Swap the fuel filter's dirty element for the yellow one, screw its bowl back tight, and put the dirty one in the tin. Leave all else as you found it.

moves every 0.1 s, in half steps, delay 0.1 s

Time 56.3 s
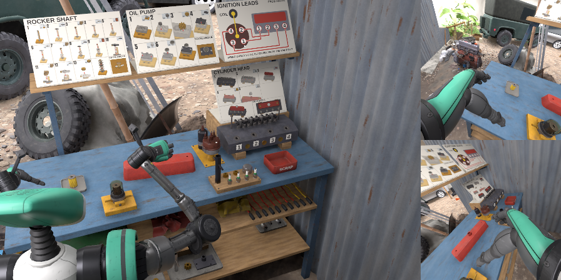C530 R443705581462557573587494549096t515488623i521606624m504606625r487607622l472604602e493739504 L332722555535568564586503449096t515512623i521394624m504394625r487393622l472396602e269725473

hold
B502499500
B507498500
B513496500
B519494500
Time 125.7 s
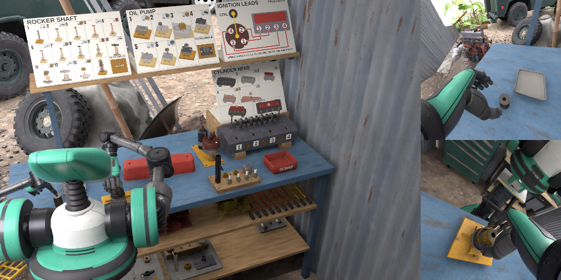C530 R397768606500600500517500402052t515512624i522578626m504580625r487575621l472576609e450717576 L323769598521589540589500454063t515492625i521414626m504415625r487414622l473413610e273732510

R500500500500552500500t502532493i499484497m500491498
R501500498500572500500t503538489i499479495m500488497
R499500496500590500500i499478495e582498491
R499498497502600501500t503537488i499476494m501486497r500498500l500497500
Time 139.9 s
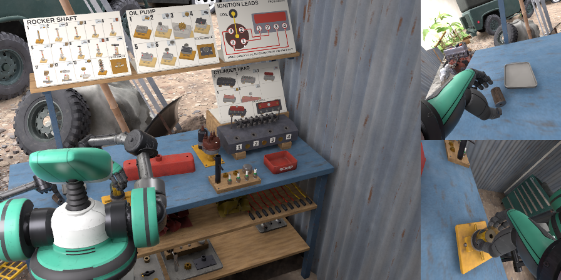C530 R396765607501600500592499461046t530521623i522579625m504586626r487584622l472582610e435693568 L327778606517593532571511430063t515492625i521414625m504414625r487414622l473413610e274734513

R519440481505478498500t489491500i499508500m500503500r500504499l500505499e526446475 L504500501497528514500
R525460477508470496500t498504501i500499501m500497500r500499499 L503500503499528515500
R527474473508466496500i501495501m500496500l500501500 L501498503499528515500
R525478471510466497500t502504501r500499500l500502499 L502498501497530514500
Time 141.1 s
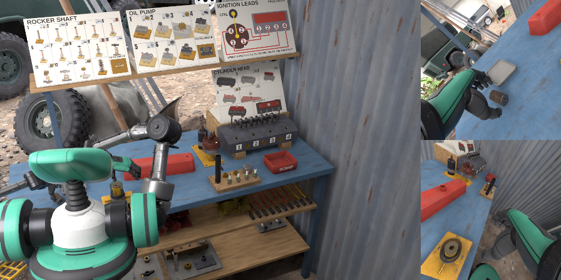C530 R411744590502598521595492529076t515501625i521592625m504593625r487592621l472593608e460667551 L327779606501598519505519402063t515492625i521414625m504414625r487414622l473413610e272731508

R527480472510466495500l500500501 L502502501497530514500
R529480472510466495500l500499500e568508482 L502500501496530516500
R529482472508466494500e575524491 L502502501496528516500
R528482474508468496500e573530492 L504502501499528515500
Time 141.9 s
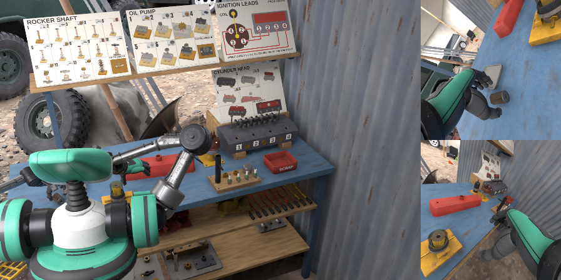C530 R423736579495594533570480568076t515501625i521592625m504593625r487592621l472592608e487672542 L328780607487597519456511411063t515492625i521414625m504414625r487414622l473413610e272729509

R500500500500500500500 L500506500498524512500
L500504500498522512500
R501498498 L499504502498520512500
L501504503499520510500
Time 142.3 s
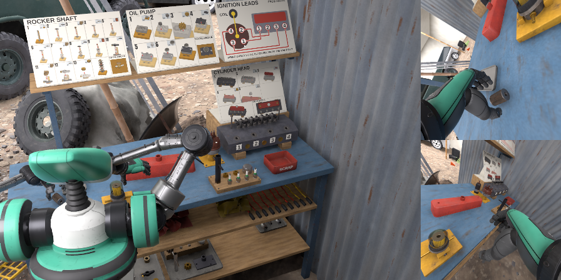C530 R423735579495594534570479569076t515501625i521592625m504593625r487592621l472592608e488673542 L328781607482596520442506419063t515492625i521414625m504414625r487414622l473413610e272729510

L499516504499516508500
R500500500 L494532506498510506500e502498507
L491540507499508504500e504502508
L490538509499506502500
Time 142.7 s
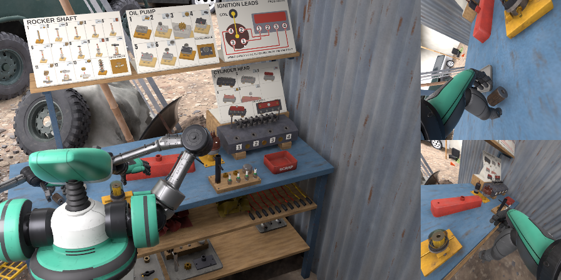C530 R423735579495594534570479568076t515501625i521592625m504593625r487592621l472592608e488673542 L327786608478595521432501427063t515492625i521414625m504414625r487414622l473413610e273729512

L494530506499504502500
L497514503
hold
hold
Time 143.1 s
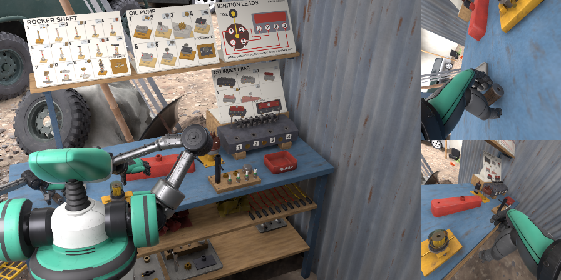C530 R423735579495594534570479568076t515501625i521592625m504593625r487592621l472592608e488673542 L326791610477595522430500428063t515492625i521414625m504414625r487414622l473413610e274730514

hold
hold
L500500500
L502502501
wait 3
L501498503t500496500i500505500m500505500r500504500l500501499
L503498503500498500500t500490500i500510500m500510500r500510500l500506499
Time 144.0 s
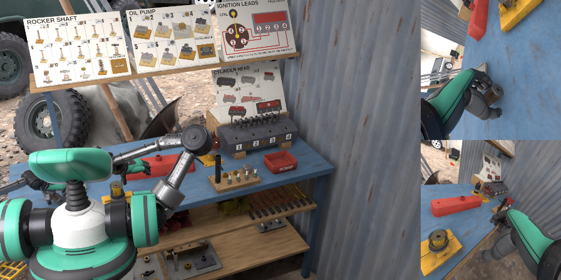C530 R423735579495594534570479568076t515501625i521592625m504593625r487592621l472592608e488673542 L326791610477595522430500428063t515492625i521414625m504414625r487414622l473413610e274731514

L505500504t500488500i500512500m500512500r500512500l500508499
L503500503500502500500t500489500i500512500m500512500r500512500
L500500500500500500500t500490500i500507500m500505500r500506500l499507499
L500498500t500497500i500505500m500505500r500506500
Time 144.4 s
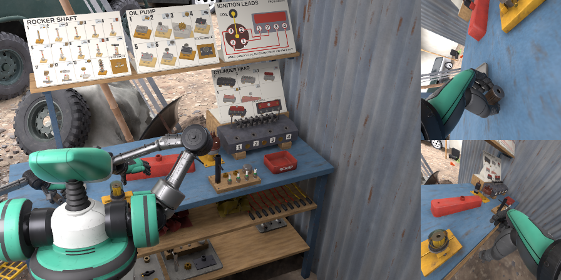C530 R423735579495594534570479568076t515501625i521592625m504593625r487592621l472592608e488673542 L326791611477595521430500428040t515481625i521426625m504426625r488426622l473421609e274731515

Lt500497500i500504500m500504500l500506500
L500498500500502500500t500498499i500502499m500502499r500506500l500508500
L500500500500500500500t501491498i500504499m500501499
Lt501485497i500506499m500502499
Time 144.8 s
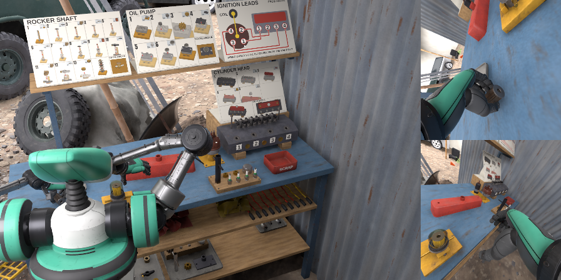C530 R423735579495594534570479568076t515501625i521592625m504593625r487592621l472592608e488673542 L326791611477595521431500428033t515478625i521431626m504431626r488431622l472427609e274731515

Lt501486497i500506499r500503499
L501494498500502500500t500486497i500508498m500505499r500504499l500502500
L501476498i499509498
L500454500
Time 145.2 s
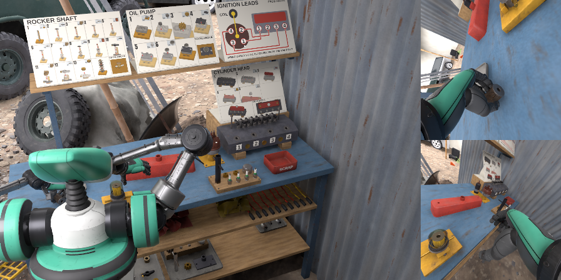C530 R423735579495594534570479568076t515501625i521592625m504593625r487592621l472592608e488673542 L326791611477595521430500428031t516476624i521431625m504430625r487434622l472433609e274731515

L499434502
L501422504
L505416517500496500500
L508414531500494500500
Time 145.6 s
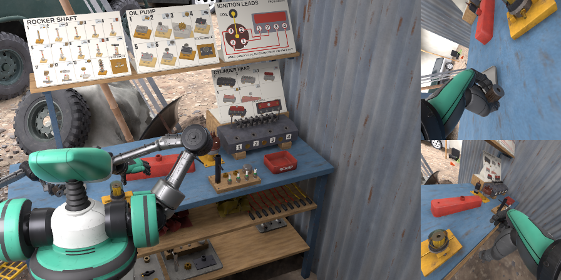C530 R423735579495594534570479568076t515501625i521592625m504593625r487592621l472592608e488673542 L326778611477595522430500428030t516476624i520431625m504431625r487435622l472435609e274727514

L508412543500492500500e519470543
L512412551500490500500
L512410555500488500500
L510410555500488500500t499486496
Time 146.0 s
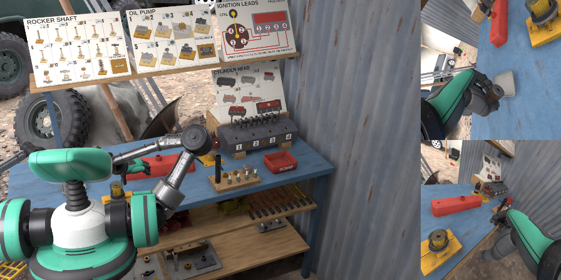C530 R423735579495594534570479568076t515501625i521592625m504593625r487592621l472592608e488673542 L328759620476595520435500424030t516476624i520431625m504431625r487435622l472435609e278722523

L511412553502488501500
L511412553502488501500
L511414553500490500500e547456547
L512420551500490500500
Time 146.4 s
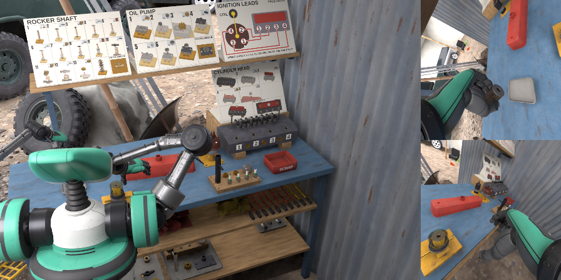C530 R423735579495594534570479568076t515501625i521592625m504593625r487592621l472592608e488673542 L330742630475595518441500419030t516476624i520431625m504431625r487435622l472435609e286715535

L509436539501492503500
L505454527501494503500
L502476513t498486497i500508498
hold
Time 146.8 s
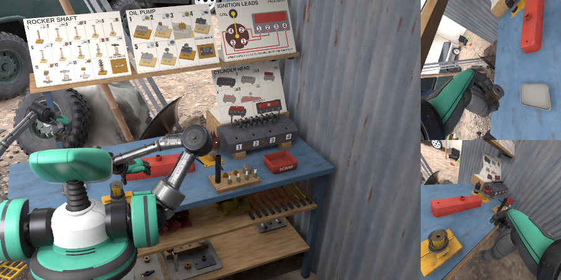C530 R423735579495594534570479568076t515501625i521592625m504593625r487592621l472592608e488673542 L332726641473595516447499415030t516476624i520431625m504431625r487435622l472435609e296707543

hold
hold
hold
hold
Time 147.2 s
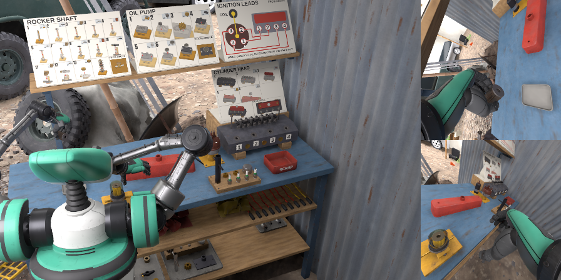C530 R423735579495594534570479568076t515501625i521592625m504593625r487592621l472592608e488673542 L332725641473595516447499415031t515477624i521432625m504431625r487434622l472435609e297707543

B501497499
B502491496
B503484493
B504478491
B505472488
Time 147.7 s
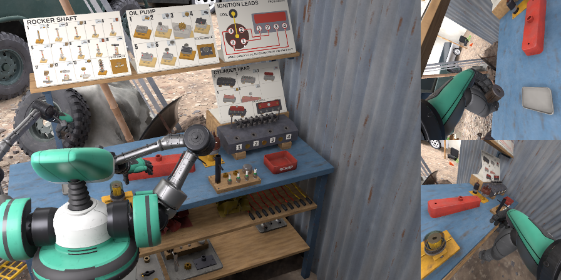C530 R426735580496594534571479568076t515501625i521592625m504593625r487592621l472592608e493673542 L337725643474595517446500416031t515477624i521432625m504431625r487434622l472435609e301707546

B506466485
B507460483
B508455481
B508450478
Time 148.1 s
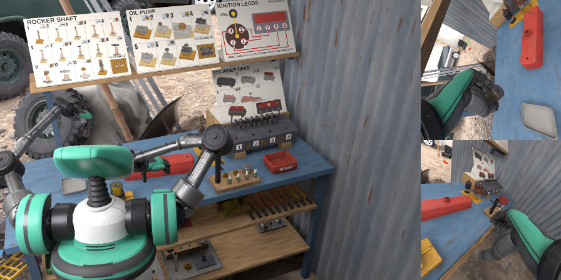C530 R442735583497594534573479565076t515501625i521592625m504593625r487592621l472592608e509673543 L355725649474595518443500418031t515477624i521432625m504431625r487434622l472435609e318707554

B509445476
B510441475
B510438473
B510435472
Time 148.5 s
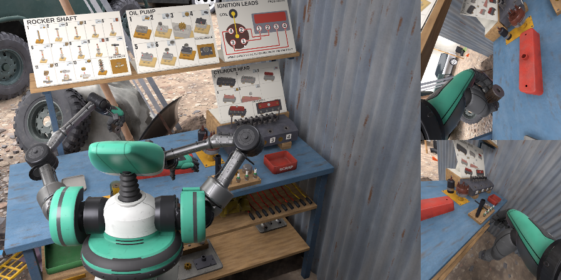C530 R471735587499594534577479560076t515501625i521592625m504593625r487592621l472592608e536673542 L388725658475595519438500422031t515477624i521432625m504431625r487434622l472435609e346707567

B511432471
B512430470
B512429469
B511428469
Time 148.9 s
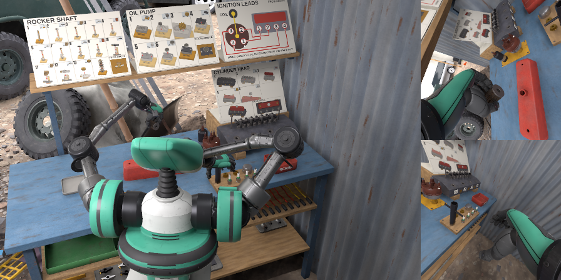C530 R513735588502594534583479552076t515501625i521592625m504593625r487592621l472592608e569673538 L438725668477595522430500428031t515477624i521432625m504431625r487434622l472435609e382707580

B511428469
B512429469
B512430470
L498500499501500498500 B511432471
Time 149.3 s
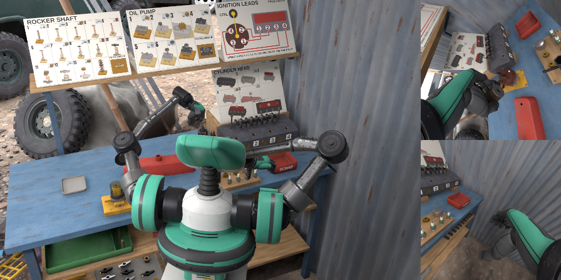C530 R553735586505594534587479544076t515501625i521592625m504593625r487592621l472592608e604673531 L486725672479595524424499435031t515477624i521432625m504431625r487434622l472435609e422707590

B510434472
B510437473
B510441474
L498498499 B510445476
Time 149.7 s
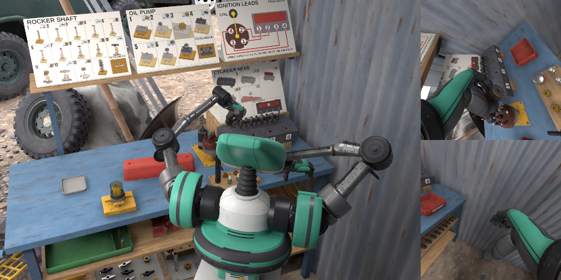C530 R590735581508594533591479536076t515501625i521592625m504593625r487592621l472592608e636673521 L530725672482595525419500442031t515477624i521432625m504431625r487434622l472435609e459707595

B509449478
B508453480
B507459482
B506464485
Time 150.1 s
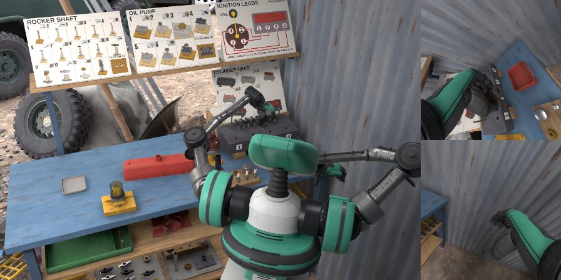C530 R618736574510594532593479530076t515501625i521592625m504593625r487592621l472592608e660673512 L565725670484595527415500448031t515477624i521432625m504431625r487434622l472435609e489707598

B505470487
B504477490
B503483492
B502489495
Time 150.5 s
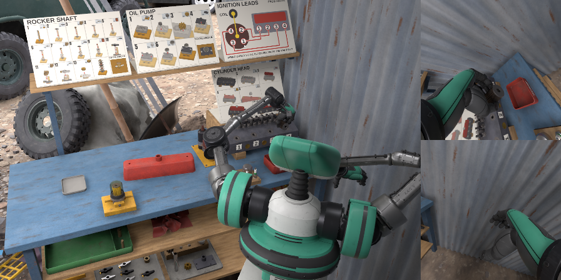C530 R635736569512594532594480526076t515501625i521592625m504593625r487592621l472592608e673673505 L585725667485595527413500451031t515477624i521432625m504431625r487434622l472435609e506707598

hold
hold
hold
L499518508
